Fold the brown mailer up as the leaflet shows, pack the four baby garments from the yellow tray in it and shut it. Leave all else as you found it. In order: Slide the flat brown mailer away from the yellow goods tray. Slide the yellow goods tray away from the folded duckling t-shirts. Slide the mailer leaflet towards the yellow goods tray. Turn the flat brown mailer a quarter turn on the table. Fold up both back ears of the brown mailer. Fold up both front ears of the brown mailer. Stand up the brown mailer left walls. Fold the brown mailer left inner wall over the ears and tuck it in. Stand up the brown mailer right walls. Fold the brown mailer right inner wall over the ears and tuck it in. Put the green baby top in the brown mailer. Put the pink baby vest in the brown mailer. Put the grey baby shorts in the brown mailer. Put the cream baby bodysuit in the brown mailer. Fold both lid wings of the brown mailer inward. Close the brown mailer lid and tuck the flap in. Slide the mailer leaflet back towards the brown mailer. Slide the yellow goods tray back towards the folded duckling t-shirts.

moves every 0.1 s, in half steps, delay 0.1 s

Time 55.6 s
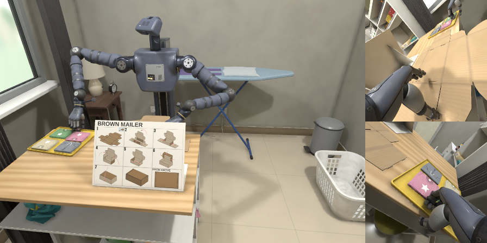C528 R333681578500600500486500401032t515524624i520575624m504568624r487569621l472572610e323576657 L477679542479597489586523545096t515510623i521394624m504394625r487393622l472396602e576640599

Ri503504501m500506501 Lt501498500
Ri502500502m499504502e499510507
Ri501498502
Ri500497501m499501501e499522513
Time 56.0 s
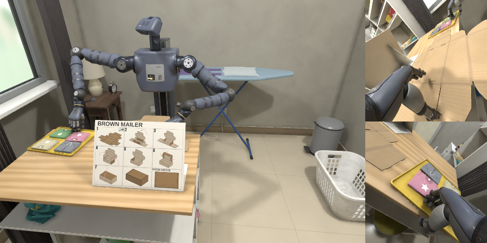C528 R333681578500600499486499401037t515524624i523578626m504574625r487570621l473572610e323577658 L477679542479597489586523545096t515510622i521394624m504394625r487393622l472396602e576640599

Ri500496500m500500501
Ri499495500m500499501e499522513
Ri499494500m500499501e499522516
Ri499494500m500498501e499522516
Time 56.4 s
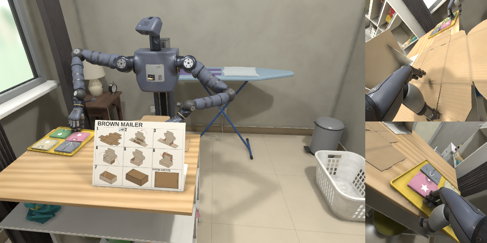C528 R333681578500600499486499401035t515524624i523575626m503573626r487570621l473572610e323580661 L477679542479597489586523545096t516510622i521394624m504394625r487393622l472396602e576640599

R500508503i499495499m501498500
Ri499497499e500520511
Rm501498500
Ri499501500m500498500e500520511
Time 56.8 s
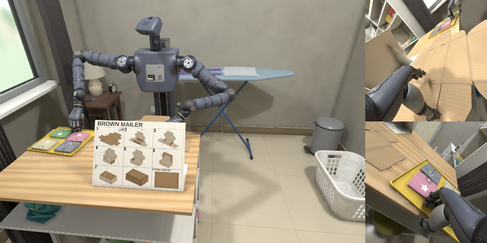C528 R333681578500600499486499401032t515524624i521569625m504572626r487570621l473572610e323584665 L477679542480597489586523545096t516510622i521394624m504394625r487393622l472396602e576640599

R501504504m500498500
R504472501m500497500e506500520 Lt500498501
R506428497e511474531
R524406482497500500500m500499500
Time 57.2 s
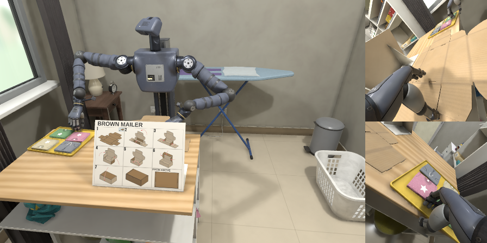C528 R334673578500600500486500401031t515524624i521570625m504569626r487570621l473572610e324583669 L477679542480597489586523545096t515511623i521394624m504394625r487393622l472396602e576640599

R545412469494500500500m500501500
R558424456493500501500 L500504500
R565434449493500501500
R568440446492500500500
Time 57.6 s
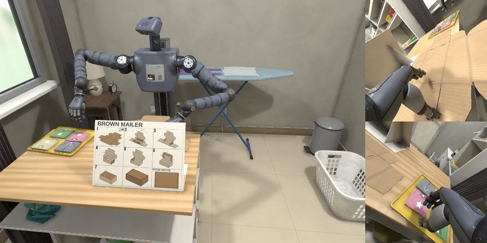C528 R345656569499600495486495401031t515524624i521570625m504570626r487570621l473573610e324584668 L477679542479597489586523545096t515510623i521394624m504394625r487393622l472396602e576640599

R571442446492500500500
R571442446490500501500
R569442445490500501500
R569442445492500500500 Lt500498500
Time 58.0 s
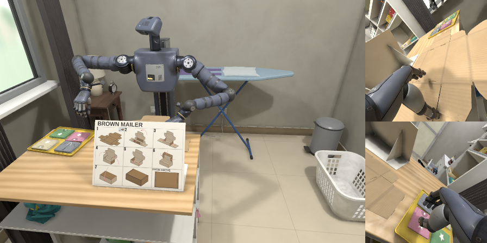C528 R359645559499599489486488402031t515524624i521570625m504570626r487570621l473573610e321591659 L477679542479597489586523545096t516510623i521394624m504394625r487393622l472396602e576640599

R571442446493500501500
R571442446492500503500
R571442446490500501500e517536387
R571442446492500500500
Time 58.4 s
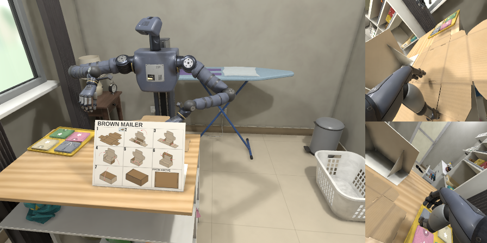C528 R376630545498598481486481403031t515524624i521570625m504570626r487570621l473573610e322605632 L477679542480597489586523545096t516510623i521394624m504394625r487393622l472396602e576640599

R569442448492500500500
R571444446492500503500
R572446445492500503500
R573452443490500501500
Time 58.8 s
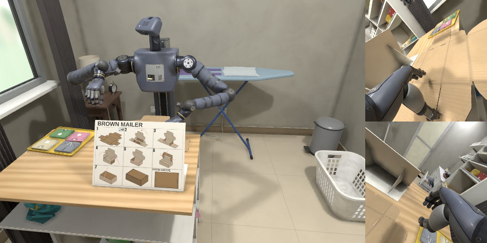C528 R392617533497597475486475404031t515524624i521570625m504570626r487570621l473573610e331607606 L477679542480597489586523545096t516510622i521394624m504394625r487393622l472396602e576640599

R576460440490500501500
R578468439490500501500e563486416
R582476438489500500500e565484426
R583484436489500500500
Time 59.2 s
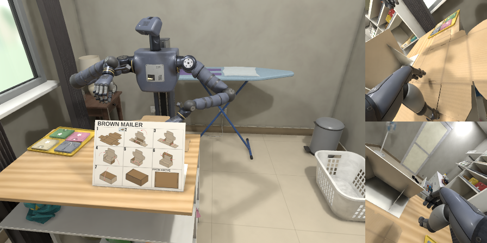C528 R409610520496595468486468406031t515524624i521570625m504570626r487570621l473573610e346604587 L477679542480597489586523545096t516510622i521394624m504394625r487393622l472396602e576640599

R583490436489500503500
R583492436489500503500
R585492438489500500500
R583492436489500500500e576490457
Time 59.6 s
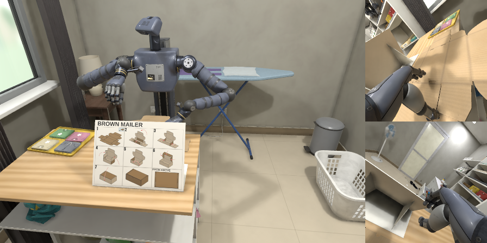C528 R428607505494592461487461409031t515524624i521570625m504570626r487570621l473573610e363603574 L477679542480597489586523545096t516510622i521394624m504394625r487393622l472396602e576640599

R583494436487500501500e576486463
R583496436487500501500e581488467
R582498438489500500500
R573514443492498500500
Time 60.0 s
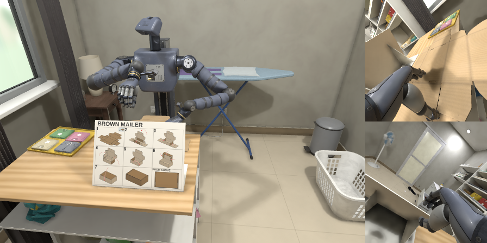C528 R446606491493589454487453412031t515524624i521570625m504570626r487570621l473573610e382600567 L477679542480597489586523545096t516510622i521394624m504394625r487393622l472396602e576640599

R562534452492498500500
R535532470494500500500
R511514489 Lt499498501
hold
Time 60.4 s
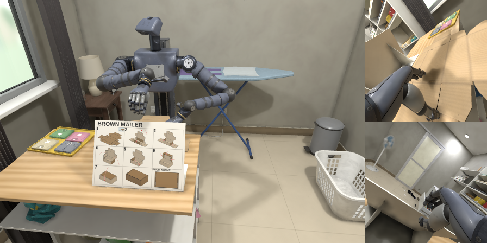C528 R455611484493587451487450414031t515524624i521570625m504570626r487570621l473573610e391602565 L477679542479597489586523545096t516510623i521394624m504394625r487393622l472396602e576640599

R497502500
Lt499498500
hold
hold
R499500499
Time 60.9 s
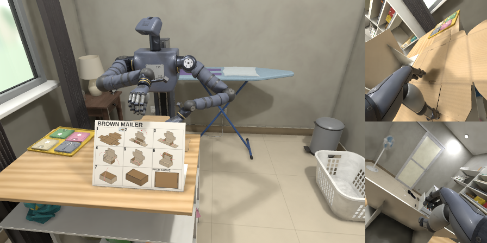C528 R455611484493587451487450414031t515524624i521570625m504570626r487570621l473573610e391602565 L477679542479597489586523545096t515510623i521394624m504394625r487393622l472396602e576640599

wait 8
Lt500498501
hold
hold
R499514490
R499528482
R499534479499500501500
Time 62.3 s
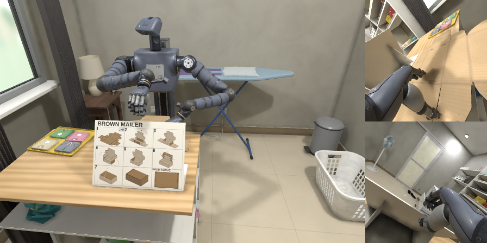C528 R454614482493587451487450414031t515524624i521570625m504570626r487570621l473573610e391604565 L477679542479597489586523545096t515509623i521394624m504394625r487393622l472396602e576640599

R497534480e501512501
R496536479e501510501
R496536479
R499524487
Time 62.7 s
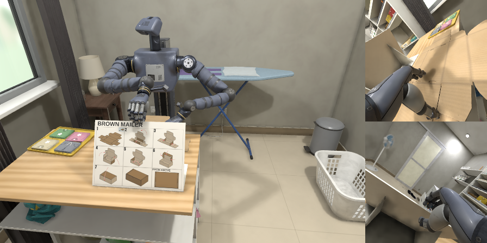C528 R454622478493586450488449415031t515524624i521570625m504570626r487570621l473573610e392607565 L477679542479597489586523545096t516509623i521394624m504394625r487393622l472396602e576640599

hold
hold
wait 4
Rt500501500i500498500m500497499r500498500l500498500
Rt500504500i500496500m500494499r500495500l500496500
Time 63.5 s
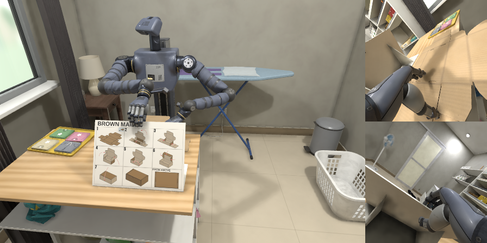C528 R454623478493586450488449415031t515524624i521570625m504570625r487570621l473572610e392607565 L477679542479597489586523545096t516509623i521394624m504394625r487393622l472396602e576640599

Ri500495500m500495500l500495500
Rt500503500i500495500m500496500r500495500l500495500
Rt500503500i500495500m500496500r500495500l500494500
Rt500503500i500495500m500495500r500495500l500494500
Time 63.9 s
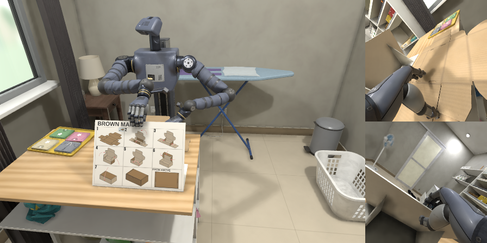C528 R454623478493586450488449415022t515528624i521564625m504564625r487564621l472567610e392607565 L477679542479597489586523545096t516509623i521394624m504394625r487393622l472396602e576640599

Rt500503500i500495500m500496500r500495500l500494500
Rt500503500i500495500m500496500r500495500l500494500 Lt499499500
Rt500504500i500497500m500501500r500498500l500494500
Rt500504500i500501500m500501500r501501500l500494500
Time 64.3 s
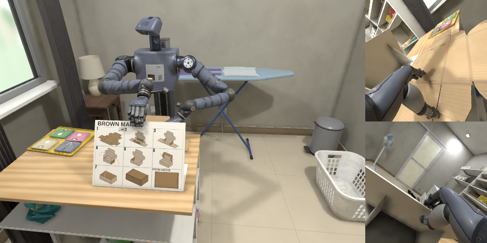C528 R454622477493586450488449415013t515531624i521559626m504560625r487559622l472559610e392607565 L477679542479597489586523545096t516509623i521394624m504394625r487393622l472396602e576640599

Rt500504500l500499499
Rt500504500i500501500
Rt500504500
Rt500504500
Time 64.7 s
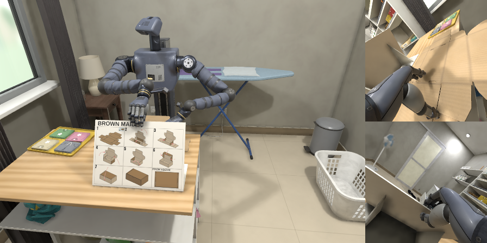C528 R454623477493586450488450415010t515536624i521560626m504561625r488560622l472558609e392607565 L477679542479597489586523545096t515509623i521394624m504394625r487393622l472396602e576640599

Rt500504500
Rt500504500
Rt500504500
Rt500501500i500498500m500499500
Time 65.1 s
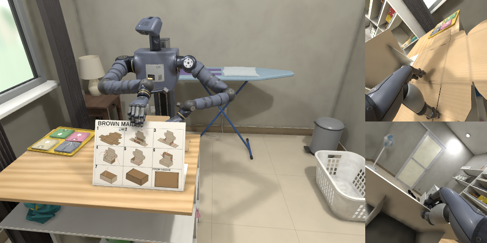C528 R454623478493586450488450415005t515541624i521560626m504561625r488561622l472558609e392607565 L477679542479597489586523545096t515509623i521394624m504394625r487393622l472396602e576640599

Rt501508497i500493498m500496499r500499500
Rt502518492i500488496m500493498r500498499 Lt500499500
R499500499t503524488i499485494m500492497r500497499l501499500
R487500499r500497499
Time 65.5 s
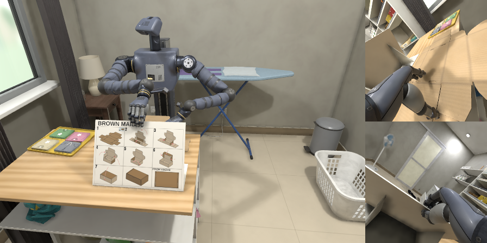C528 R454623477493586450488450415000t516544623i521557625m504558625r488559621l472558609e392607565 L477679542480597489586523545096t515509623i521394624m504394625r487393622l472396602e576640599

R475498497l501498500 Lt500498501
R465498499t502521490
R460500500l500498499
R458500500 Lt499498500
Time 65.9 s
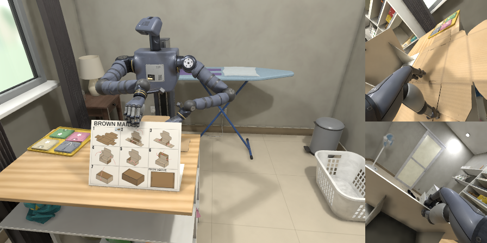C528 R448623477493586450488449415000t515544623i520557625m504557625r488558621l473557609e388608566 L477679542479597489586523545096t516509623i521394624m504394625r487393622l472396602e576640599

R455500497
R449500497e459496510
R445500499
R438500497
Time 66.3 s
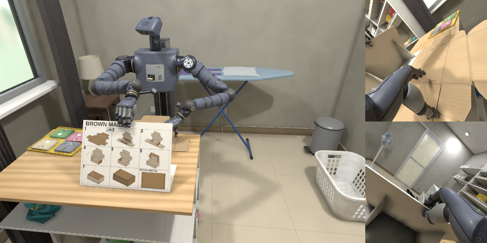C528 R436623477493586450488449415000t515544623i520557625m504557625r488558621l472557609e377608569 L477679542479597489586523545096t515509623i521394624m504394625r487393622l472396602e576640599

R432500497
R426500497
R421500497e442496527
R415500497
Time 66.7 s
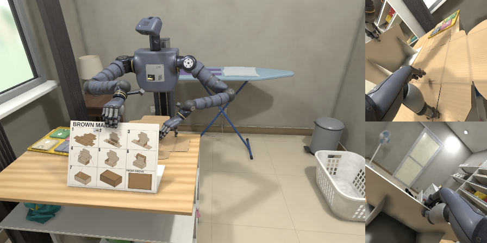C528 R423623477493586450488449415000t515544623i520557625m504557625r488558621l472557609e369609572 L477679542479597489586523545096t515509623i521394624m504394625r487393622l472396602e576640599

R411500499l499499500
R407500497
R404500497
R401500497e449492537
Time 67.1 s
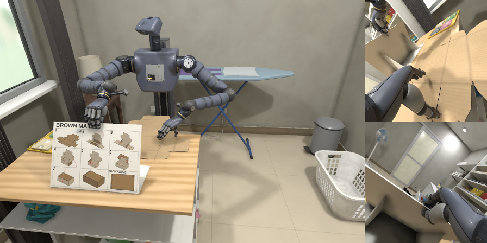C528 R400623476493586450488449415000t515544623i520557625m504557625r488558621l471557609e354609581 L477679542479597489586523545096t515509623i521394624m504394625r487393622l472396602e576640599

R401500497e452490537
R401500497e456494538
R402500496e462494535
R405500496e466492534 Lt500499500
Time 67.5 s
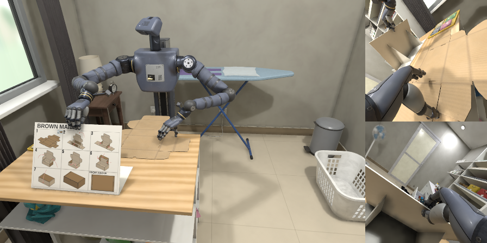C528 R381623476493586450488449415000t515544623i520557625m504557625r488558621l471557609e346608588 L477679542480597489586523545096t515509623i521394624m504394625r487393622l472396602e576640599

R409500497e472490528
R412500497
R415500497r500498499l501498500
R422500499
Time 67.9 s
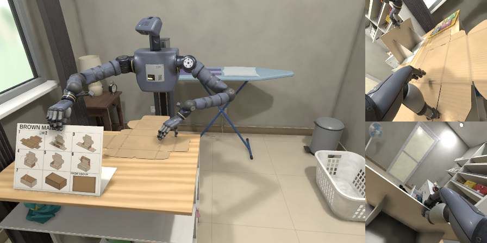C528 R359623475493586450488449415000t515544623i520557625m504557625r488558621l472557609e339606595 L477679542479597489586523545096t515509623i521394624m504394625r487393622l472396602e576640599

R429500497
R435500497
R439500499
R445500499
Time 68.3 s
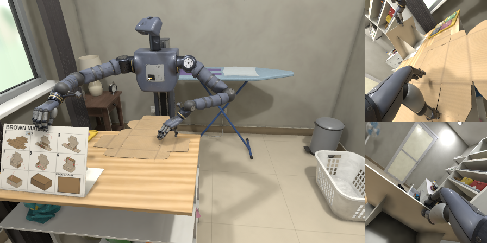C528 R346623475493586450488449415000t515544623i520557625m504557624r488557621l472556609e337605598 L477679542479597489586523545096t515509623i521394624m504394625r487393622l472396602e576640599

R452500497
R456500499
R460500500
R462500499
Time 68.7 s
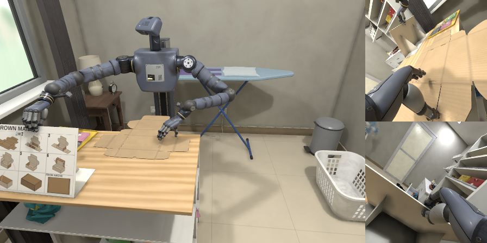C528 R335623475493586450488449415000t515544623i520557625m504557624r488557620l472556609e336604599 L477679542479597489586523545096t515510623i521394624m504394625r487393622l472396602e576640599

R466500497
R479500499
R492500500
hold
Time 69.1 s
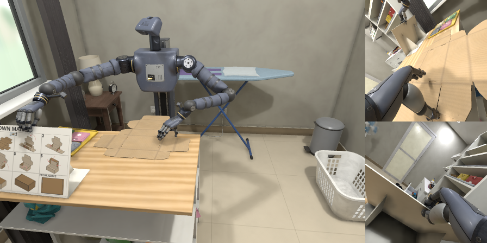C528 R330623474493586450488449415000t515544623i520557625m504557624r488557620l472556609e336603599 L477679542479597489586523545096t515510623i521394624m504394625r487393622l472396602e576640599

hold
hold
hold
Rt502520490i500487495r500499500l500498499
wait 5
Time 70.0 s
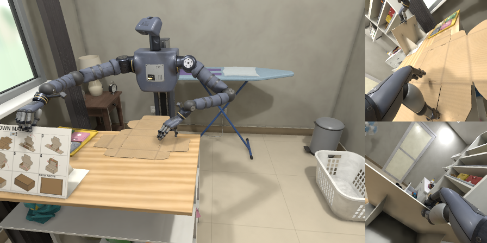C528 R330623474493586450488449415000t515544623i521557625m504557624r488557621l472555609e336603599 L477679542479597489586523545096t515510623i521394624m504394625r487393622l472396602e576640599

Rt501518492i500489496m500496498l500499500
Rt500507497i500495498m500498499
R500498500t500499500i500501500m500501500r500501500l500501500
Rt500498500i499502500m500502500r500502500l500502500
Rt500498500i500503500m500503500r500504500
Rt500497500i500504500m500504500r500505500l500505500
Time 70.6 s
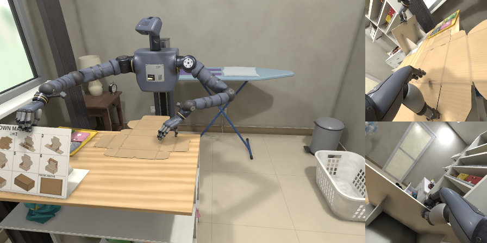C528 R330622475493586450488449415003t516541623i521559625m504559624r488559621l472557609e336603599 L477679542479597489586523545096t515510623i521394624m504394625r487393622l472396602e576640599

Rt500486500i500510500m500510500r500510501l500513500
Rt500478500i500518500m500513500r500512501l500515501
Rt500472501i500522501m500524501r500524501l499522501
Rt499471501i500526500m500528501r500522501l499525499
